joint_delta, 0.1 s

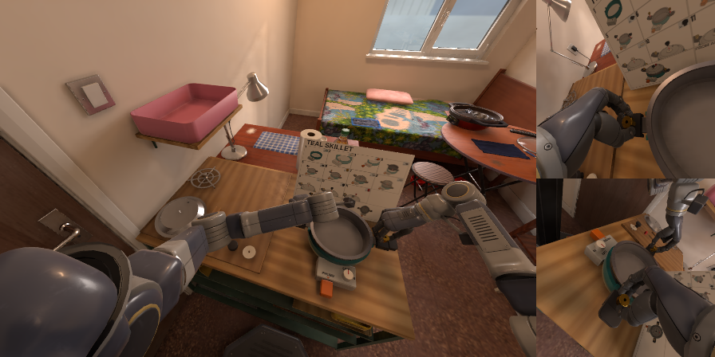R joints 45 65 -68 54 94 -96 -96, 517 -271 103, -1 0 -100, -21 98 0, 18, tips 15 29 124, 24 61 125, 6 62 125, -10 41 61, -21 40 55. L joints 4 51 -67 84 9 -102 85, 520 13 104, -1 0 -100, -89 -46 1, 17, tips 15 -29 124, 24 -60 125, 6 -61 125, -10 -40 61, -21 -40 55. Torso joints 609. Base. Camera 114 23 674, 69 21 -69, 30 -96 0

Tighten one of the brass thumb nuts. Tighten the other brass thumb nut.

R579456496615461600691485t501513497i499494498m500493497r500500497l500500499 L594494446563545620333485t501488497i499506498m500506497r500500498l500500498
